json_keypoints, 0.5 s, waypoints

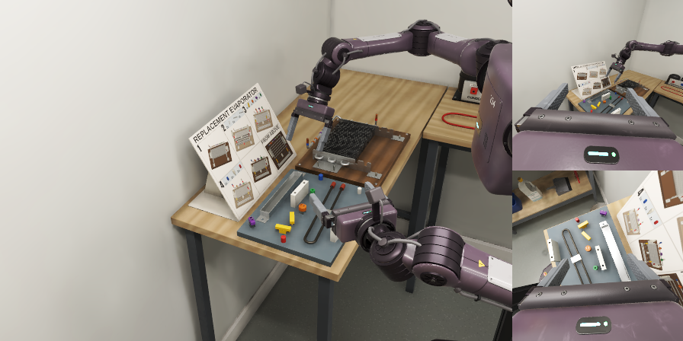R 571 -232 217, 27 48 -84, 81 -58 -7, 110. L 457 274 403, 44 -90 -7, -90 -44 -2, 110. Base. Camera 467 1141 1045, 15 -82 -56, -99 -15 -5
{"right": {"points": [539.2, -289.5, 317.7, 518.2, -194.5, 222.0, 624.1, -269.2, 212.8]}, "left": {"points": [404.7, 381.6, 411.4, 398.6, 245.6, 401.8, 515.6, 302.4, 403.9]}, "base": [0.0, 0.0, 0.000]}

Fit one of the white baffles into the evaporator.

{"right": {"points": [564.4, -252.7, 250.3, 524.3, -180.3, 141.8, 643.8, -231.5, 141.4]}, "left": {"points": [404.8, 382.1, 411.7, 398.6, 246.1, 402.1, 515.6, 302.8, 404.5]}}
